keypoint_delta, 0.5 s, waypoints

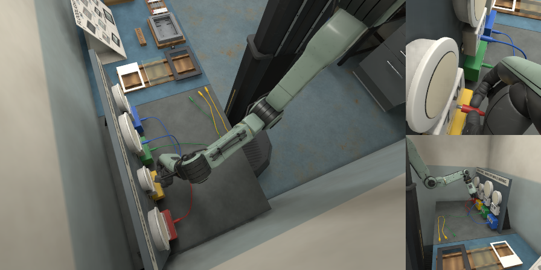R -108 800 134, -32 84 -44, -31 34 89, 0, tips 22 42 129, 25 66 131, 8 55 76, -13 52 67. Base. Camera 946, 6 92 38, 100 -7 0

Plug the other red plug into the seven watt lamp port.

R496499497500500500500500500t503514493i502487492m500500500r500500500 B500500500
